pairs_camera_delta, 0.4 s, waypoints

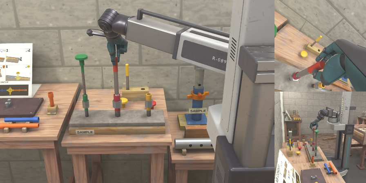R -97 -134 1403, 3 91 42, 17 -42 89, 21, tips 16 29 122, 24 65 122, 6 65 122, -8 28 65, -17 31 57. Base. Camera 1566, -2 -90 -43

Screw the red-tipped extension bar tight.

position x=+0 y=+0 z=+0 rotation rx=-1.2 ry=-44.8 rz=-20.7 grip=+4 thumb thumb_x=+0 thumb_y=-2 thumb_z=-1 index index_x=+0 index_y=+2 index_z=+1 middle middle_x=+0 middle_y=+1 middle_z=+0 ring ring_x=+0 ring_y=+1 ring_z=+7 little little_x=-1 little_y=+0 little_z=+6 | base forward=+0 left=+0 turn_left=+0.0
